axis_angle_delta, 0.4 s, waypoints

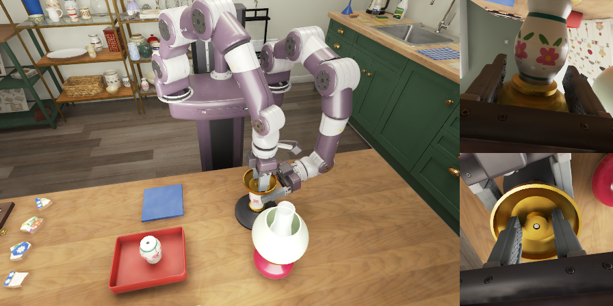R 427 41 961, -1 0 -100, 100 3 -1, 41. L 426 40 924, 16 -96 -21, 99 17 0, 75. Base. Camera 901 -139 1525, -73 13 -67, 18 98 0

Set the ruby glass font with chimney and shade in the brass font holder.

right position: 0.0 0.0 1.7; rotation: 0.00 0.25 -0.97 0.4
left position: -0.3 1.7 0.3
base: 0.0 0.0 0.0
